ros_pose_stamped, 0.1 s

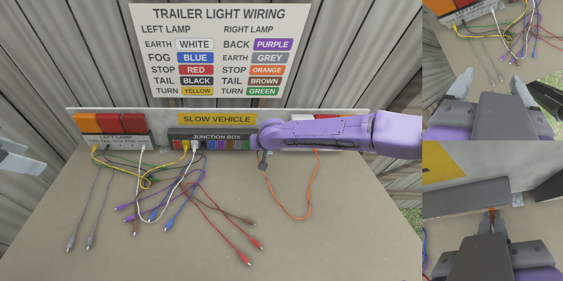R 622 -179 62, 50 0 -86, 0 -100 0, 11. L 375 404 303, 32 -20 -93, -54 -84 0, 80. Base. Head 0 46. Camera 130 1 621, 69 1 -72, 1 -100 0
right_pose: {position: {x: 0.6221, y: -0.1793, z: 0.0622}, orientation: {x: 0.966, y: 0.000, z: 0.260, w: 0.002}}
right_gripper: {position: 0.0111}
left_pose: {position: {x: 0.3753, y: 0.4044, z: 0.3030}, orientation: {x: 0.942, y: -0.277, z: 0.185, w: 0.052}}
left_gripper: {position: 0.0795}
base: {forward: 0.0000, left: 0.0000, turn_left: 0.000}
head: {pan: 0.008, tilt: 0.809}

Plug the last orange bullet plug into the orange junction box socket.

right_pose: {position: {x: 0.6241, y: -0.1792, z: 0.0631}, orientation: {x: 0.966, y: 0.000, z: 0.260, w: 0.002}}
right_gripper: {position: 0.0231}
left_pose: {position: {x: 0.3761, y: 0.4044, z: 0.3028}, orientation: {x: 0.942, y: -0.277, z: 0.184, w: 0.053}}
base: {forward: -0.0002, left: 0.0000, turn_left: -0.001}
